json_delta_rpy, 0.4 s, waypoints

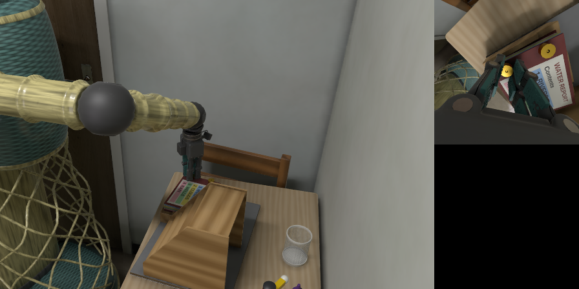R 540 270 109, 1 0 -100, 82 -57 1, 19. Camera 1123 -711 974, -37 75 -55, 88 47 5

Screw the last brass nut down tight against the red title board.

{"arm": {"position": {"x": -0.1, "y": 0.9, "z": 0.8}, "rotation": {"roll": 0.0, "pitch": 0.3, "yaw": -8.4}, "grip": 0.00}}
